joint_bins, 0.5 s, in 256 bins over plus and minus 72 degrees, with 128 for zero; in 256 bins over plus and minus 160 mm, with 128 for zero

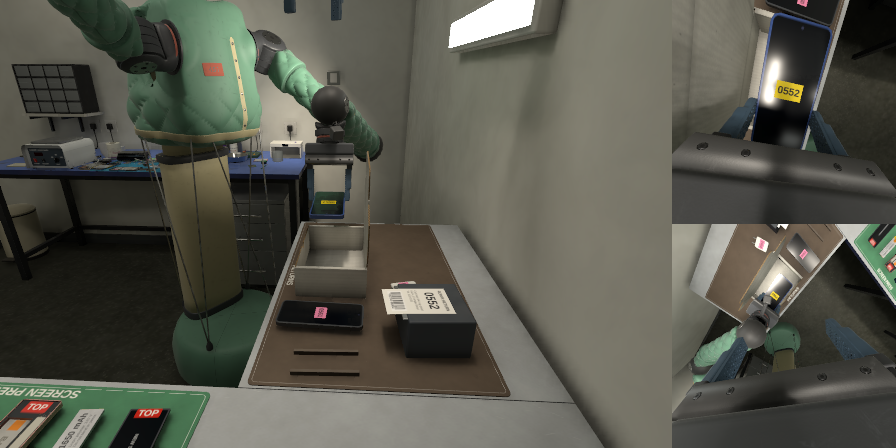R joints 115 44 -98 98 -71 97 -126, 781 -215 1372, 0 0 -100, 0 -100 0, 110. L joints 52 12 -58 99 48 -96 15, 756 -148 998, 19 -23 -95, -78 -62 -1, 73. Torso joints 790. Base. Camera 1308 -764 1263, -60 70 -38, 76 65 0

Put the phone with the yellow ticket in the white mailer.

128 128 128 128 128 128 128 255 124 127 125 120 124 136 124 139 128 128 128 128
